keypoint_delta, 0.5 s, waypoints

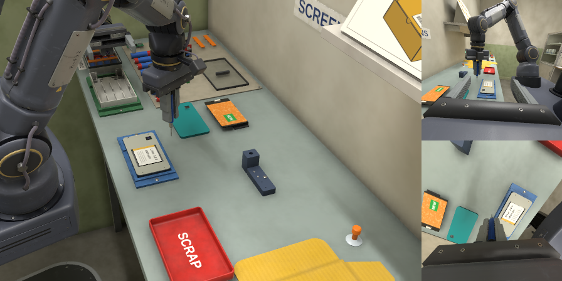R -83 542 869, 0 100 0, -61 0 -79, 12. L -237 477 1053, 37 0 -93, -93 0 -37, 94. Base. Camera 640, 1 58 82, 100 -1 0

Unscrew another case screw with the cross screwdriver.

R442510539499499479499499522 L500500500 B500500500
